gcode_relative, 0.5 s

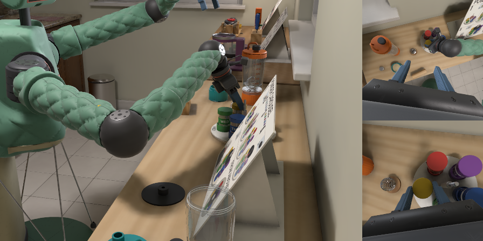R 778 -331 90, 50 2 -87, 2 -100 -1, 50. L 712 -170 405, 25 -33 -91, -80 -61 0, 61. Camera 306 -1674 575, 18 91 -36, 98 -20 0

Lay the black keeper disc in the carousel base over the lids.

T1 G91 G1 X0.1 Y0.0 Z-0.1 A0.0 B0.0 C0.0 S63.6
T2 G91 G1 X0.1 Y0.0 Z-0.1
